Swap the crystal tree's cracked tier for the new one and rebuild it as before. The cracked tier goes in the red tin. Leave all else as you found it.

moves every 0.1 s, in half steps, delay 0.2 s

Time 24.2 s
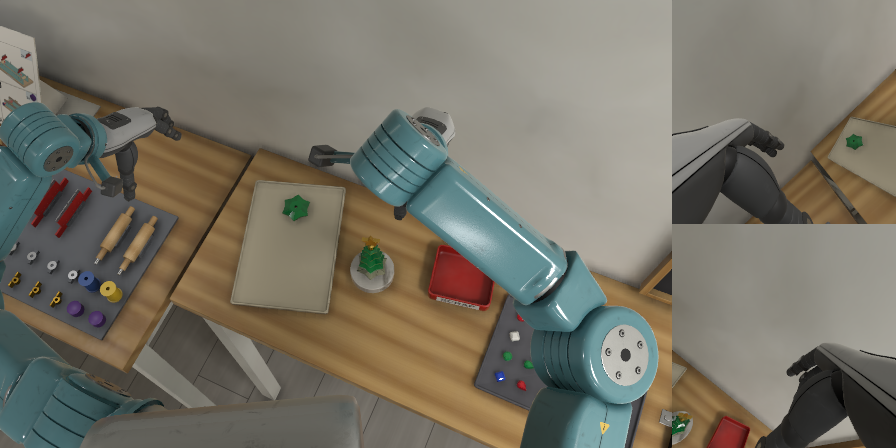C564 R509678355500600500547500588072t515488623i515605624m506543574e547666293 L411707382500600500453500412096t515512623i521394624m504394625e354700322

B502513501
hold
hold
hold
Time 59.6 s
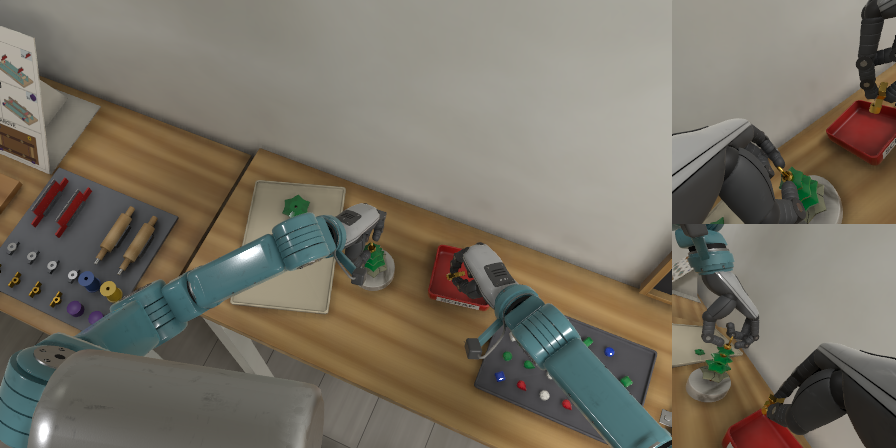C564 R529752349469591528485466593000t516537624i517554625m506545563e580702249 L495759364519598492453502412009t517471606i518436607m507457574e408740331

Lt500503500i500505500
Li500505500
Lt500500499i500501499
Lt501497498i501502498m500500498
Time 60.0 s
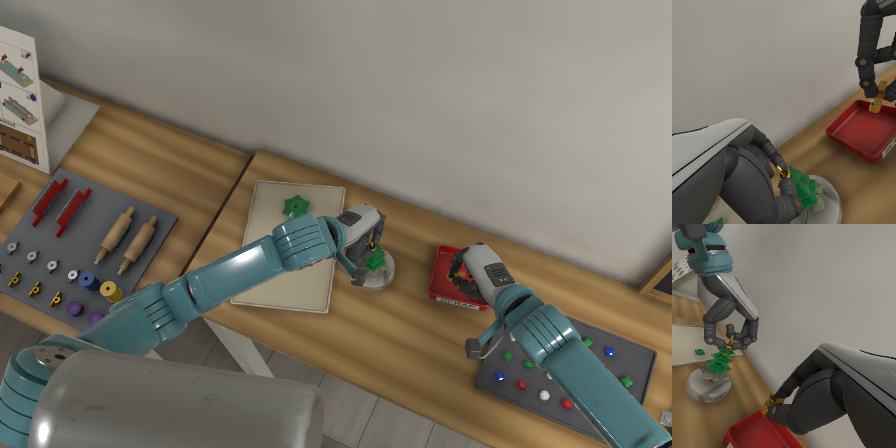C564 R529752348469591528485466593000t516537624i517554625m506545563e580702249 L495760364520598492453502412003t517467606i518441608m507457574e408741331

L500500498t501494498i501503498m500500497
L500498498
L500490500t500495499i500505498m500500497
L500478500m500500497
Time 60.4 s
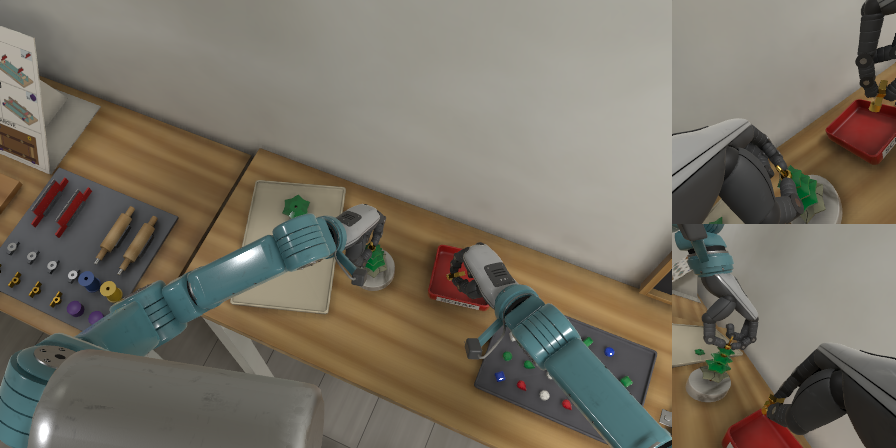C564 R529752348469591528485466593000t516537624i517554625m506545563e580702249 L495760364519598492453502412002t518467605i519443607m507457573e408741331

L500458500i501506497m500500497
L498446502t500495498m500500497
L493444505m500500497
L479454510m500500497
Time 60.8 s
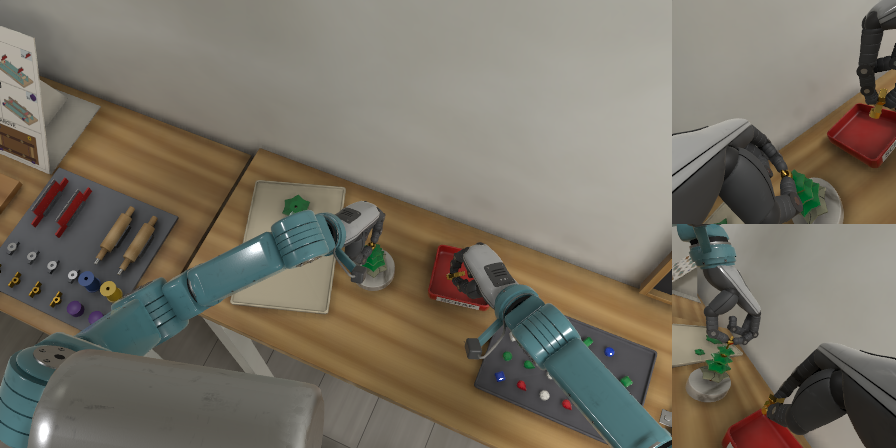C564 R529752349469591528485466593000t516537624i517554625m506545563e580702249 L495755364519598492453502412002t518466606i518443608m507456569e409740332

L459472522e469486520
L444494529m500500497
L437514522
L438532507
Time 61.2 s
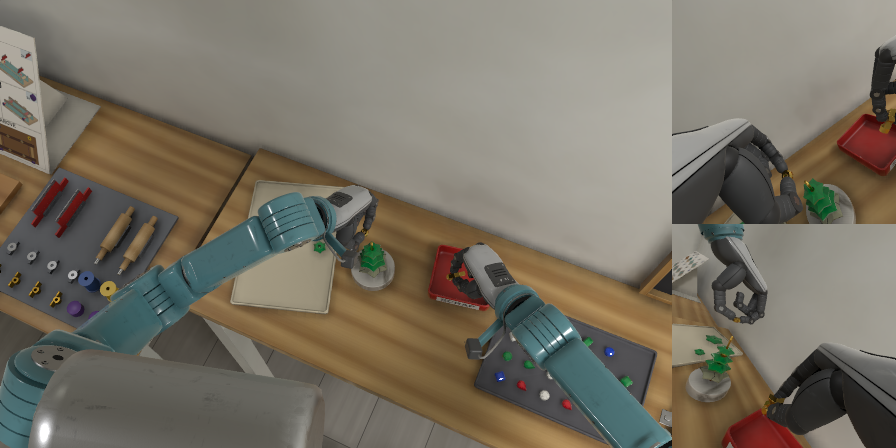C564 R530752348469591528485466593000t516537624i517554625m506545563e580702249 L491746366520598492453502412001t518466606i519443607m507456566e408736336

L441552489m500499499
L446570471
L446580463
L448584463
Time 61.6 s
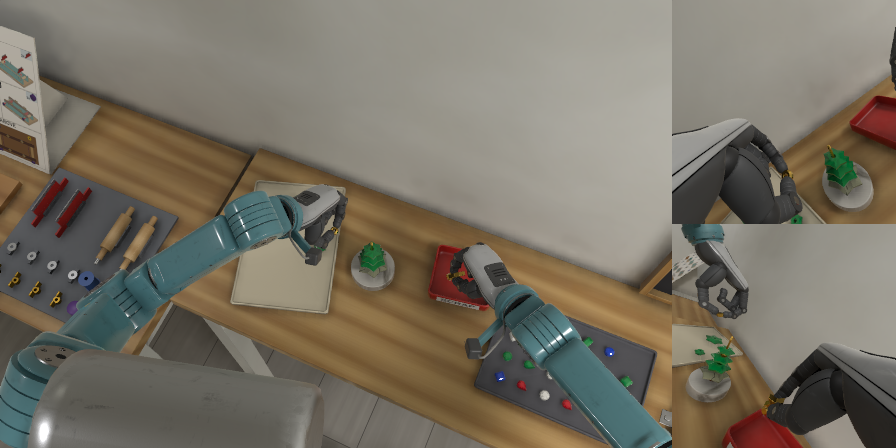C564 R529752349469591528485466593000t516537624i517554625m506545563e580702249 L478752368519598492453502412001t518466606i519443607m507456563e394738333

L460586473
L474582482
L488570492
L497554496
